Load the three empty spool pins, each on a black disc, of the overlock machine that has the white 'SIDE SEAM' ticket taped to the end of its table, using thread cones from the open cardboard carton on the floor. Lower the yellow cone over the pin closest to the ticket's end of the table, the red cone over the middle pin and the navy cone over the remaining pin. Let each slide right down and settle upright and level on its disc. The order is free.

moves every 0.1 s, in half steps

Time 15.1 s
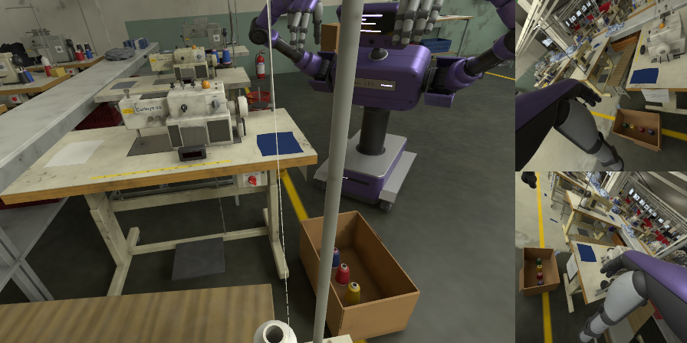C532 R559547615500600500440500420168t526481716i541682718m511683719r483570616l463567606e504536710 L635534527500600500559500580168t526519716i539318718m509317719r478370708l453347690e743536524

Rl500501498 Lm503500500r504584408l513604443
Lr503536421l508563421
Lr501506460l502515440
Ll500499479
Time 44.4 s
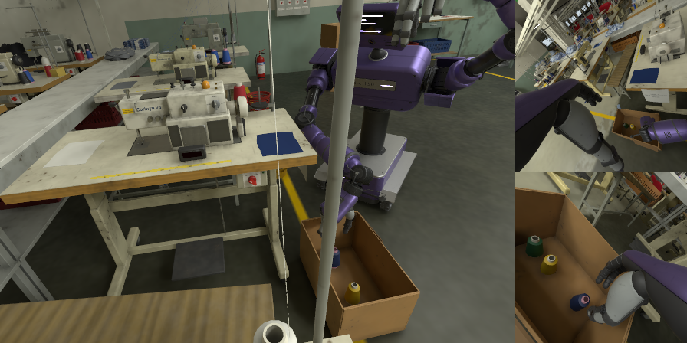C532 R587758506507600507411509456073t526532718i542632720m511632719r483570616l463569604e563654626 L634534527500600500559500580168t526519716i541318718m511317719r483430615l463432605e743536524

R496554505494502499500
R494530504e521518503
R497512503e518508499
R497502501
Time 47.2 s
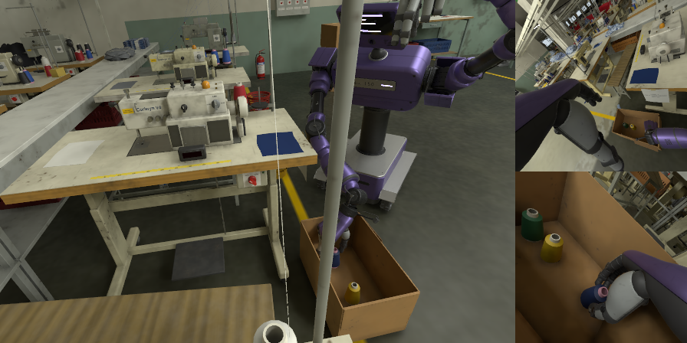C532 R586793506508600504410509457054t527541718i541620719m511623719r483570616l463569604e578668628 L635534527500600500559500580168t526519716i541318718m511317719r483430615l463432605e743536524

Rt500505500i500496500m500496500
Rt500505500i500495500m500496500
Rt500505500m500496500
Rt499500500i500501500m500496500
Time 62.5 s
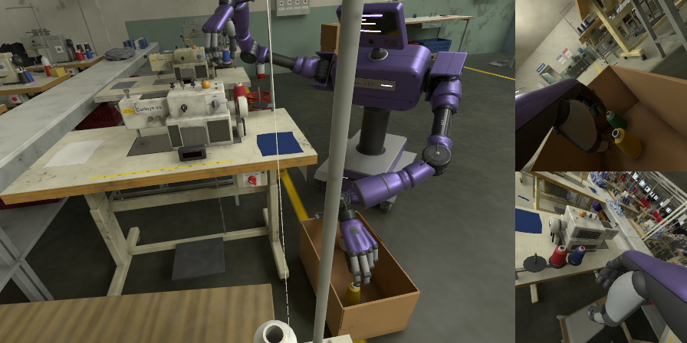C532 R455560641506600507434509425073t526532718i541631719m511632719r483571615l463568604e487569745 L596769453512594467492534594073t526468718i541368719m511369719r482430615l463432604e699668531

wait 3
L500496500
hold
hold
R504498502
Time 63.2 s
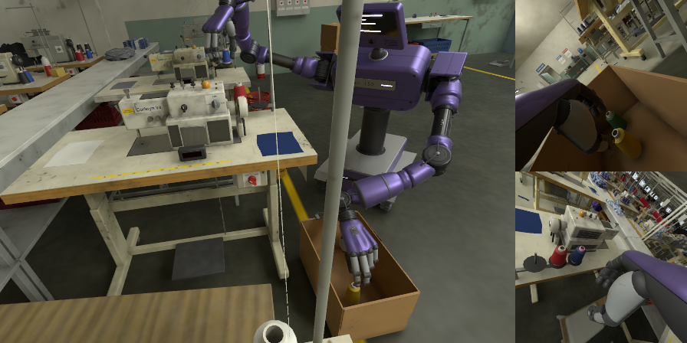C532 R454561641506600507434509425073t526532718i541631719m511632719r483571615l463568604e487569745 L596769453512594467493534594073t526468718i541368719m511369719r482430615l463432604e699668531

hold
hold
hold
L502520501
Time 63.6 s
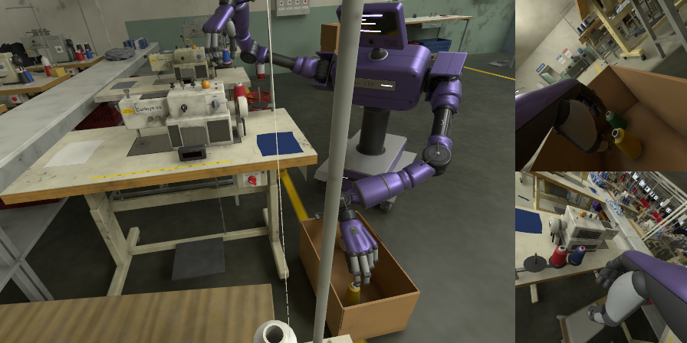C532 R455561641506600507434509426073t526532718i541631719m511632719r483571615l463568604e487569745 L596769453512594467493534594073t526468718i541368719m511369719r482430615l463432604e699668531

L502542501
L503558503
L501556503
L501554503e462526542
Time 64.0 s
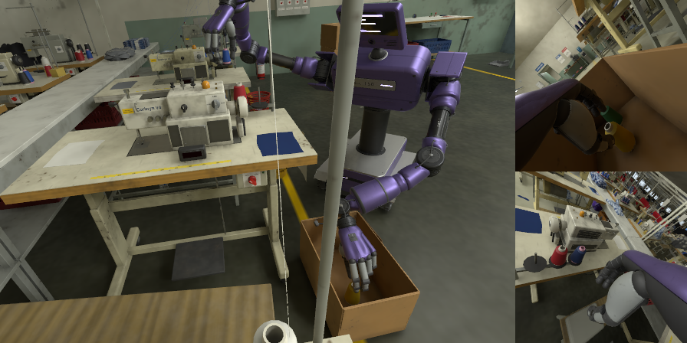C532 R455561641506600507434509426073t526532718i541631719m511632719r483571615l463568604e486569745 L596781453512594468493533594073t526468718i542368719m511369719r482430615l463432604e694673536

L501552503e461524544
L501544503e463524545
L501534503e466522544
L502514501e475514533
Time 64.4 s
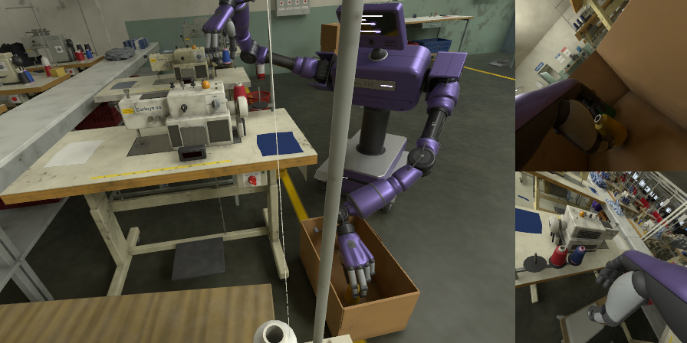C532 R455561641506600507434509426073t526532718i541631719m511632719r483571615l463568604e486569745 L596792453512594467492534594073t526468718i542368719m511369719r482430615l463432604e689676542

Le481510524
hold
hold
hold
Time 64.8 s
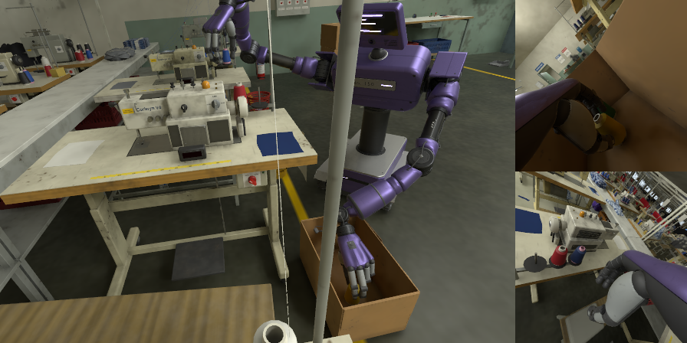C532 R455561641506600507434509425073t526532718i541631719m511632719r483571615l463568604e487569745 L596792453512594467493534594073t526468718i542368719m511369719r482430615l463432604e689677543

hold
hold
L501494503
hold
L502496501
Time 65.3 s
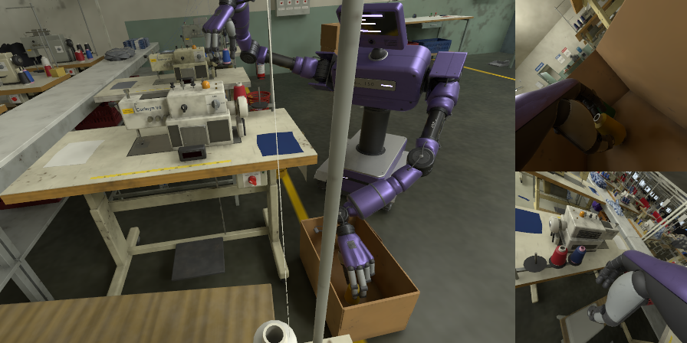C532 R455561641506600507434509425073t526532718i541631719m511632719r483571615l463568604e487569745 L596792453512594467493534594073t526468718i542368719m511369719r482430615l463432604e690677542

hold
hold
Lt500494500i500505500m500505500
hold
Li500505500
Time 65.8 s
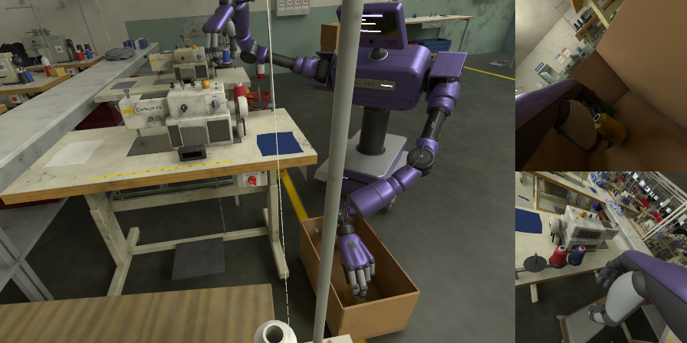C532 R455561641506600507434509425073t526532718i541631719m511632719r483571615l463568604e487569745 L596792453512594467493534594064t526463718i541372719m511373719r482430615l463432604e689677543

Lt500496500i500505500m500504500
Lt500496500m500504500
Lt500496500i500505500m500504500
Lt500495500i500504500m500504500
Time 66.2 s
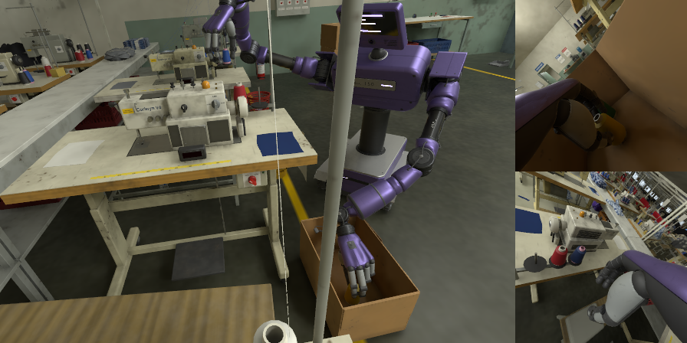C532 R455561641506600507434509425073t526532718i541631719m511632719r483571615l463568604e487569745 L596792453512594467493534594055t527459718i541378719m511377719r482430615l463432604e689677543

Lt500500499i500504500m500504500
Li500505500m500504500
Lt500502500m500500501
Li500505500m500499500
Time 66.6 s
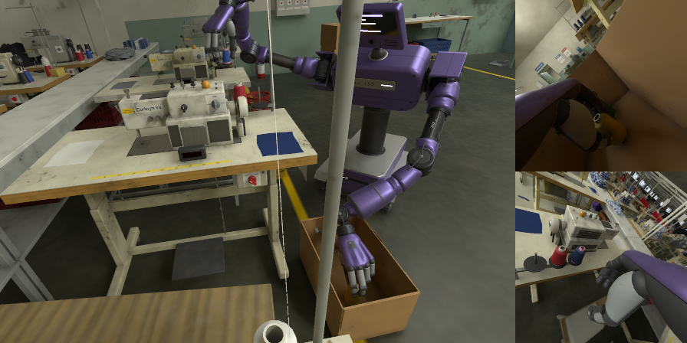C532 R455561641506600507434509425073t526532718i541631719m511632719r483571615l463568604e487569745 L596792453512594467493534594051t526459717i542383719m511381719r482430615l463432604e689677542

Lt500497500i500501500m500501500
Lt500491498i499503499m500505498r500499496l500499496
Lt501485497i499505498m500507498r500500495l501499495
L502494501t501486497i499506498m500506498r500500495
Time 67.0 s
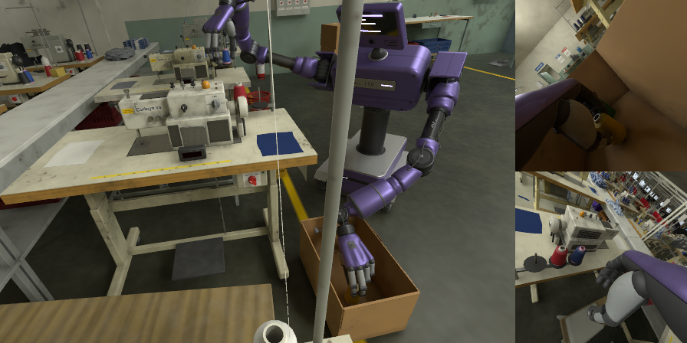C532 R455561641506600507434509425073t526532718i541631719m511632719r483571615l463568604e486569745 L596792453512594467492534594048t526457717i541384719m511382719r482430613l463431602e689677543

L502492501t501486497i499508498m500507498r500499495l501499496
L502478501r500499495l501499496
L502454501t501487498r500499495l501499496
L500430500t501487498i499507499m500506499r500499495l501499496
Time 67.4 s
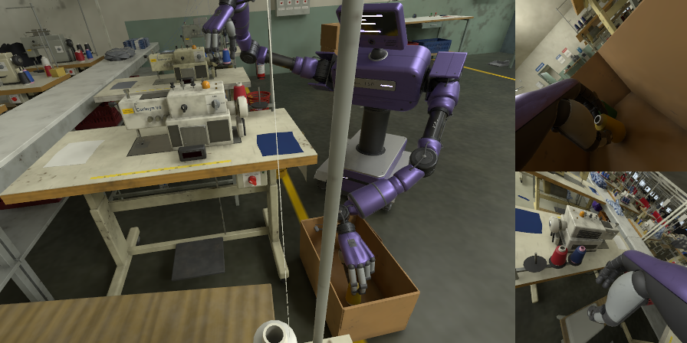C532 R455561641506600507434509425073t526532718i541631719m511632719r483571615l463568604e486569745 L596788453511593466492535593043t526454717i541386719m511385718r483429606l463430596e693676539

L499416502r500499495l500499496e515474471
L500410504503502499500e516468468
L499406506503504497500t501486497i499508498m499507498r499499496l500499497e518468469
L498402510503506497500e519468471
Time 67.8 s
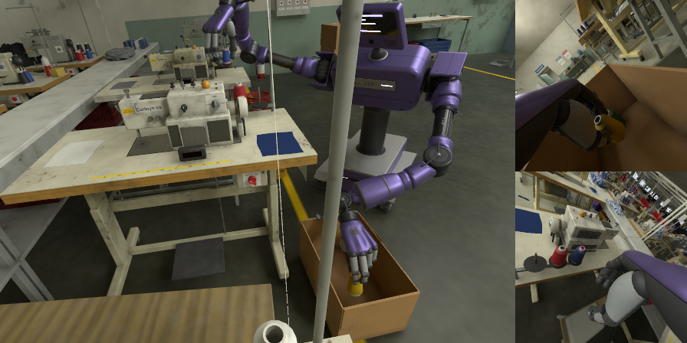C532 R455561641506600507434509425073t526532718i541631719m511632719r483571615l463568604e486569745 L596769454510593465494535593042t526454717i541386719m511385719r483428601l462428591e701668530

L497402516505508498500r499498498l500498498e520466469
L497402523505510498500e524466469
L497400527505514498500t501485497m500506498r500497499l500499499e526464470
L496398533505516498500e527462473
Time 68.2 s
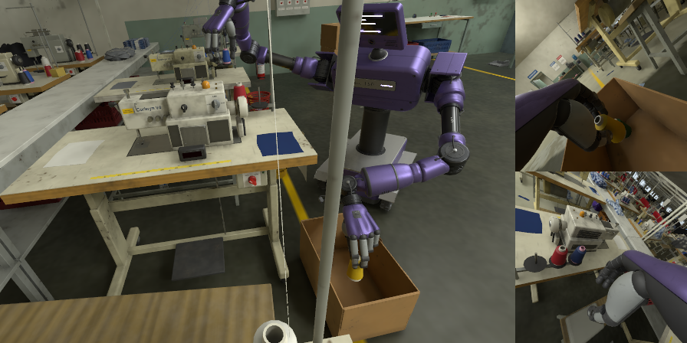C532 R455561641506600507434509425073t526532718i541631719m511632719r483571615l463568604e486569745 L595748459506594466503534594042t526455717i541386719m510386719r482427599l461426590e711660521

L497396538505518498500e527462473
L494398543506520496500e526462474
L495402546506522496500e523462477
L493398545506522496500e520458478
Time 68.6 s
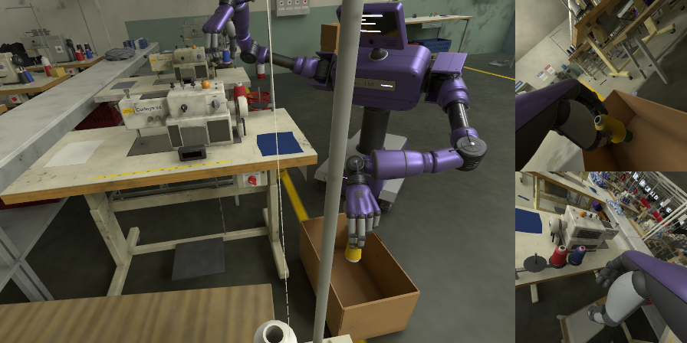C532 R455561641506600507434509425073t526532718i541631719m511632719r483571615l463568604e486569745 L594727469502594467518532593042t526454717i541386719m511386719r483425598l461426589e721650514

R503496503 L493398545506522496500e518458479
L491398546505522498500e516458483
L490400548505522498500e515458485
L491398546505524498500e513458486
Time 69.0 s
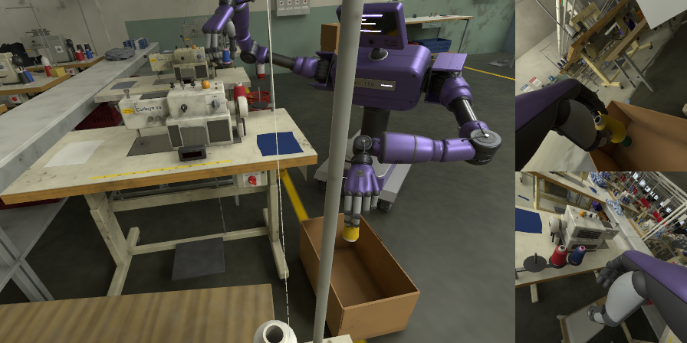C532 R455561641506600507434509425073t526532718i541631719m511632719r483571615l463568604e486569745 L592708478498595469532530590042t526454717i541386719m511386719r483425598l461426589e727640509

L490398548505524498500e510458487
L488400547505524498500e507460488
L487400549505524498500e505460489
L487398549504524500500e503458493
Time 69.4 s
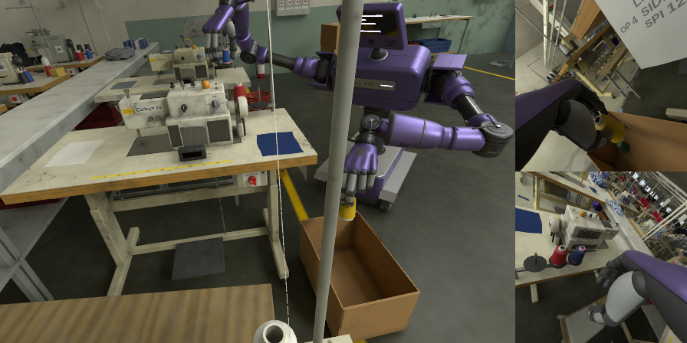C532 R455561641506600507434509426073t526532718i541631719m511632719r483571615l463568604e486569745 L589685489493596472551528582042t526454717i541386719m511386719r483425598l461426589e730629506

L487398549504524500500e501456494
L485398550504524500500e498460495
L484400552504524500500e495464496
L483402549502524501500e495464496
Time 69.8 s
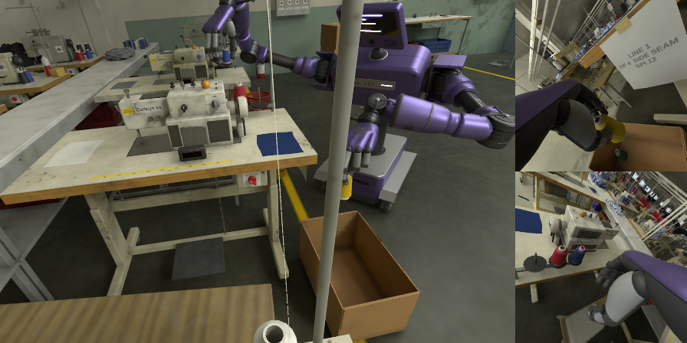C532 R455561641506600507434509426073t526532718i541631719m511632719r483571615l463568604e486569745 L585664500489596475564526572042t526454717i541386719m511386719r483425598l461426589e731619504

L482400551502526501500e495462498
L481400553504526502500e494464499
L481398553504526502500e491466500
L479400554501526503500e484468502
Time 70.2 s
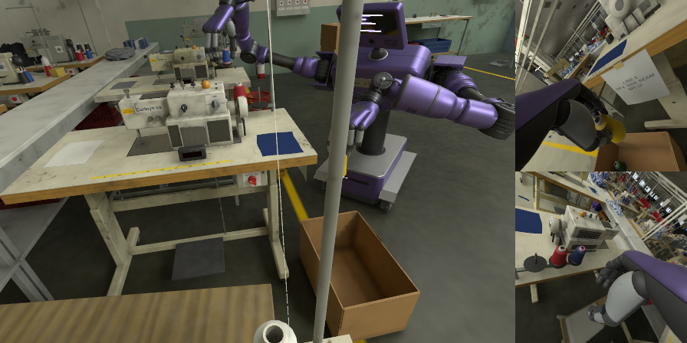C532 R455561641506600507434509425073t526532718i541631719m511632719r483571615l463568604e487569745 L581646510485596478576525560042t526454717i541386719m511386719r483425598l461426589e730608504

L475404552501524503500e480470502
L472406553503524503500e476470505
L470404553503526503500e473472506
L467404555503526503500e468472508
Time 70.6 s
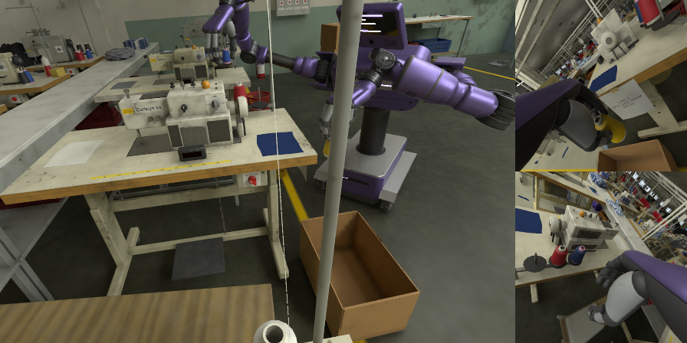C532 R455561641506600507434509425073t526532718i541631719m511632719r483571615l463568604e487569745 L574624523481597483587525543042t526454717i541386719m511386719r483425598l461426589e725599505

L463410554503526503500e463476510
L457412553501526503500e458478512
L454412554500526504500e450480515
L450414555500526504500e446480518
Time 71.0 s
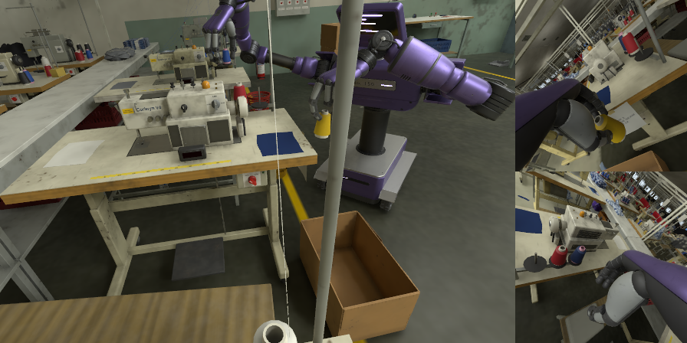C532 R455561641505600507434509426073t526532718i541631719m511632719r483571615l463568604e486569745 L565605534479597488594523524042t526454717i541386719m511386719r483425598l461426589e716589508

L446420553502526505500e443482521
L442424553502524505500
L437426553499524506500
L431430553499524506500
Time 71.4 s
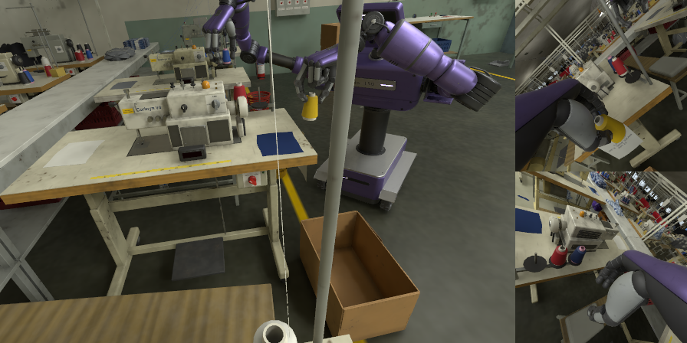C532 R455561641505600507434509426073t526532718i541631719m511632719r483571615l463568604e487569746 L552589546478597493597523505042t526454717i541386719m511386719r483425598l461426589e701581514

L427436551499522506500
L426442550500522509500
L425444552500522509500t500485497r499499499e428490545
L427448553499520508500
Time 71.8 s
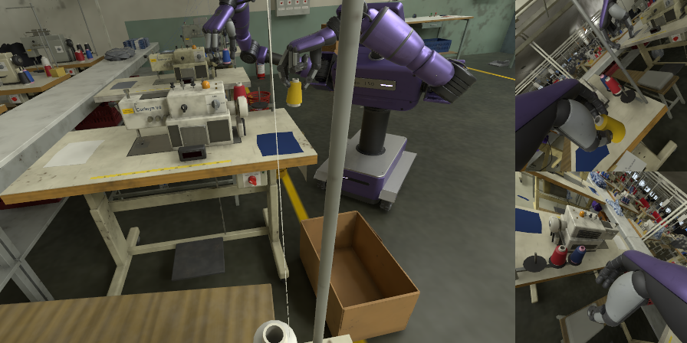C532 R455561641505600507434509426073t526532718i541631719m511632719r483571615l463568604e487569746 L536577557477597498596523487042t526454717i541386719m511386719r483425598l461426589e684574525

L428450556498520510500
L427458558500520511500
L428464556500518511500e441490555
Re496508479 L429466558499518513500e457468553
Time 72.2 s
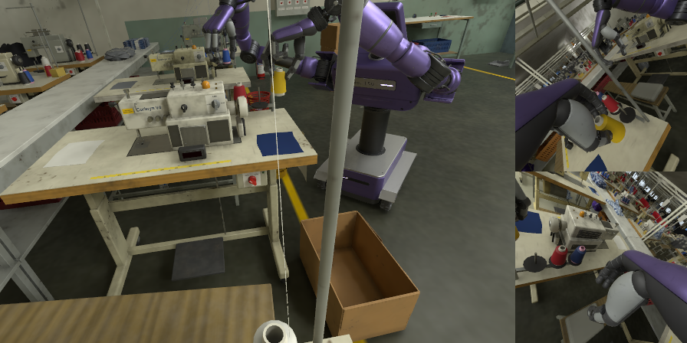C532 R455561641505600507434509426073t526532718i541631719m511632719r483571615l463568604e486569745 L520568569475597503592525470042t526454717i541386719m511386719r482425598l461426589e668568539

L433468558499516513500e467456555
L435466559501514513500e467460560
L438474558500512515500e464470558
L445484546501510513500e469484552
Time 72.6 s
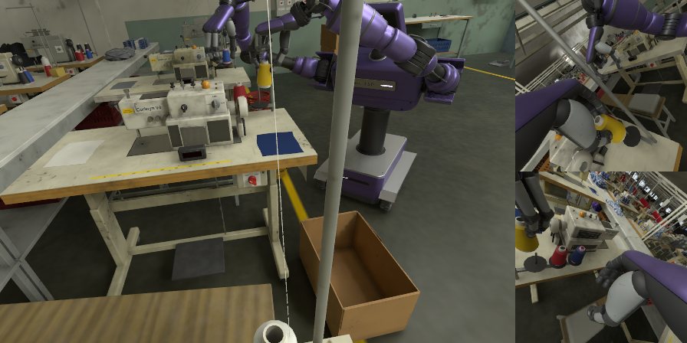C532 R455561641505600507434509426073t526532718i541631719m511632719r483571615l463568604e486569745 L505562582471596507586529457042t526455717i541387719m511386719r482425598l461426589e659555555

L461488535501506512500e475496537
L478490521502502510500e483506519
L492492509500500509500e491510500
L498496504e496514494
